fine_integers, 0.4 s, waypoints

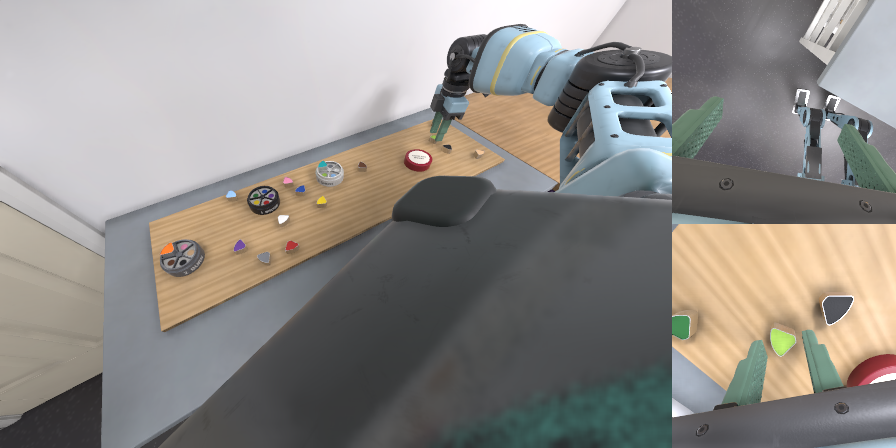R 402 -738 844, 0 0 -100, -76 64 0, 35. L 360 318 998, -1 0 -100, 0 -100 0, 110. Base. Head -46 54. Camera 181 -52 1252, 41 -42 -81, -72 -70 0
40249,-73776,84398,13235,-28450,30,3500,35993,31795,99820,31401,5,-105,11000,0,0,0,-7999,9486

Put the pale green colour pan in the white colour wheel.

40206,-73792,83729,13248,-28452,49,3501,35978,31802,99824,31399,5,-102,11000,-21,2,-2,-7994,9484
